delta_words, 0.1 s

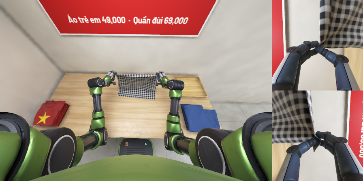R 192 590 545, -33 16 93, -6 -99 15, 0, tips 0 -3 141, 12 4 144, -12 4 143. L -190 604 566, 41 17 89, -7 99 -15, 0, tips 0 3 141, 12 -6 144, -12 -5 144. Base. Head 0 57. Camera 1719, 0 84 54, 100 0 0

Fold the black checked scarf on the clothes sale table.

R right 6 down 27 away 32 tipnear 2 cw 3 tipright 1 open 1t500519488i500483490m500483491 L right 7 down 24 away 47 tipnear 2 cw 2 tipleft 1t500479487i500518491m500517492 B500500500
